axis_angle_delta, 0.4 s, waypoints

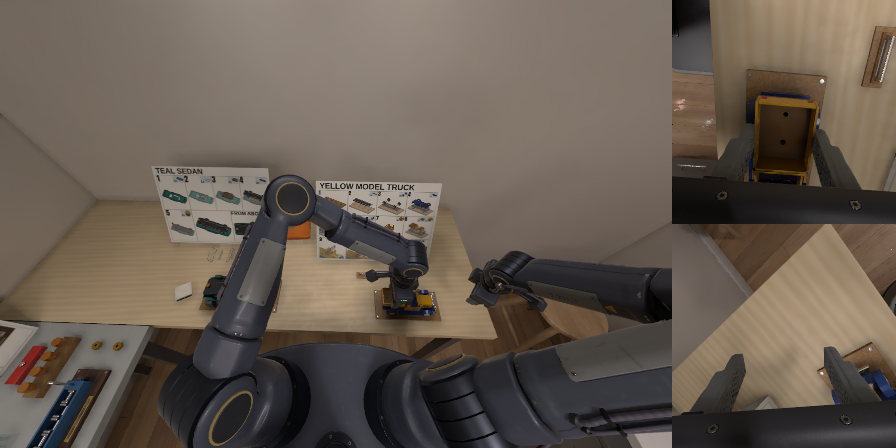R 335 -404 933, 25 -19 -95, -78 55 -31, 72. L 330 -171 883, 0 0 -100, 100 -1 0, 52. Base. Camera 48 0 1583, 63 2 -78, 3 -100 0

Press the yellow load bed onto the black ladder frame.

right position: 0.0 0.0 0.0
left position: 0.0 -0.1 -0.6; rotation: 0.72 0.10 0.68 0.7; gripper: 4.2
base: 0.0 0.0 0.0
